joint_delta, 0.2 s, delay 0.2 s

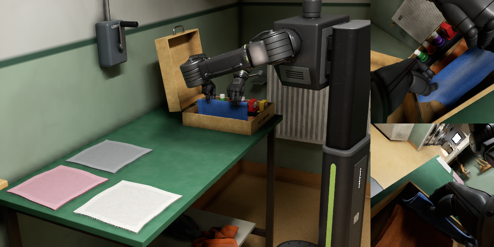R joints 70 43 -93 111 99 -46 -45, 392 -31 925, -1 9 -100, -19 98 9, 2, tips 13 35 103, 20 50 105, 5 49 105, -9 36 47, -19 35 43. L joints 70 21 -82 81 81 -62 -23, 528 -5 926, -3 17 -99, -19 97 17, 3, tips 13 -34 103, 19 -51 104, 5 -49 105, -8 -36 47, -18 -35 43. Torso joints 780. Base. Camera -711 1574 1532, 62 -71 -33, -76 -65 -4

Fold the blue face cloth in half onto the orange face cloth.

R500498500499499500502498t501508497i499495498m500494497r500500500l500500500 L499503500502500500499497t501493498i499505498m499504498r500500500l500500500 B500500500
